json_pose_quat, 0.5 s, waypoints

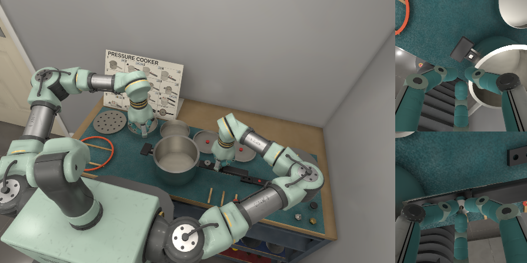R 441 -264 133, 0 0 -100, -68 -73 0, 11, tips 0 -12 144, 13 6 145, -13 7 145. L 444 61 226, -1 0 -100, 89 -46 -1, 13, tips 0 15 147, 12 -7 146, -12 -7 146. Base. Camera -120 -245 976, 64 10 -76, 24 -97 7
{"right": {"position": [0.441, -0.264, 0.133], "rotation": [0.002, -0.931, 0.365, -0.001], "gripper": 0.011, "thumb": [0.000, -0.012, 0.144], "index": [0.013, 0.006, 0.145], "middle": [-0.013, 0.007, 0.145]}, "left": {"position": [0.444, 0.061, 0.226], "rotation": [0.003, -0.855, -0.518, 0.002], "gripper": 0.013, "thumb": [0.000, 0.015, 0.147], "index": [0.012, -0.007, 0.146], "middle": [-0.012, -0.007, 0.146]}, "base": [0.000, 0.000, 0.000]}

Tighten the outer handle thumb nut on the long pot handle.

{"right": {"position": [0.441, -0.264, 0.132], "rotation": [0.001, -0.564, 0.826, -0.002], "gripper": 0.000, "thumb": [0.000, 0.001, 0.137], "index": [-0.008, -0.005, 0.130], "middle": [0.009, -0.005, 0.131]}, "left": {"position": [0.444, 0.062, 0.226], "rotation": [0.002, -0.855, -0.518, 0.001], "thumb": [0.000, 0.014, 0.147], "index": [0.012, -0.008, 0.147], "middle": [-0.013, -0.007, 0.147]}}
